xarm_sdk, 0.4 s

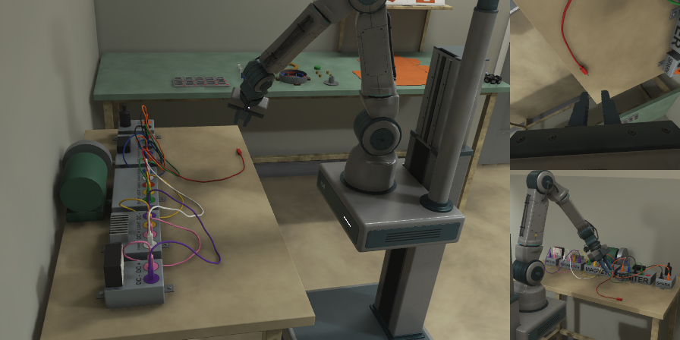R 397 -236 951, 8 -55 -83, 92 -27 27, 19. Base. Camera 715 1209 1580, -22 -85 -48, -97 22 5
arm.set_servo_cartesian([397.3, -235.9, 951.0, 162.2, 29.2, 64.6])
arm.set_gripper_position(146)
base.move(0.0, 0.0, 0.0)

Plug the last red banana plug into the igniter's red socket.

arm.set_servo_cartesian([379.8, -262.0, 885.3, 170.1, 42.5, 80.1])
